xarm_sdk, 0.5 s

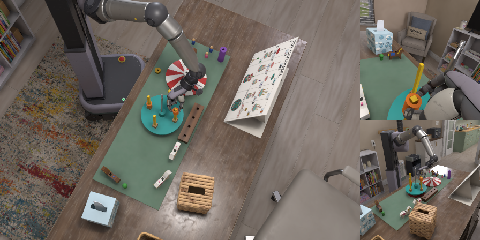R 357 -529 179, 0 -57 -82, -100 0 0, 11, tips 13 23 104, 12 56 105, 6 38 53, -8 36 47. Base. Camera 271 -1137 1671, 6 35 -93, 100 -8 4
arm.set_servo_cartesian([357.4, -529.5, 178.6, -179.8, -34.6, -90.3])
arm.set_gripper_position(120)
arm.move_thumb(12.5, 23.0, 104.2)
arm.move_index(12.4, 56.2, 104.8)
arm.move_middle(5.7, 37.8, 53.1)
arm.move_ring(-8.3, 36.4, 47.2)
base.move(0.0, 0.0, 0.0)

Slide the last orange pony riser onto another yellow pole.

arm.set_servo_cartesian([358.5, -529.5, 121.5, -179.7, -34.6, -90.3])
arm.set_gripper_position(0)
arm.move_thumb(13.3, 33.8, 101.4)
arm.move_index(13.6, 45.0, 101.8)
arm.move_ring(-8.3, 36.5, 47.2)
